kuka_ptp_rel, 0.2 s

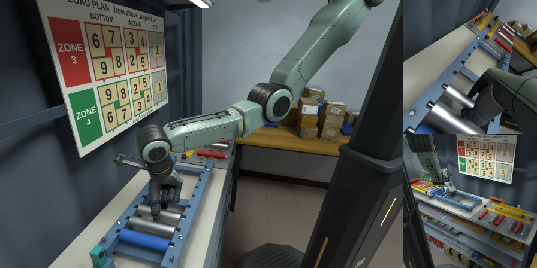R joints -90 36 49 -13 -97 130, 115 598 915, -27 22 -94, 72 -60 -34, 15, tips 20 33 149, 21 80 150, 8 54 76, -13 51 68. Torso joints 828. Base. Camera -343 676 1385, 83 -38 -41, -41 -91 2

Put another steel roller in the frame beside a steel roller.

PTP_REL {A1 0.07, A2 -0.42, A3 1.00, A4 -0.03, A5 -0.51, A6 -0.19}
GRIP(15.9)
SET_thumb({thumb_x -0.1, thumb_y -1.3, thumb_z 0.2})
SET_index({index_x -0.1, index_y 1.2, index_z -0.2})
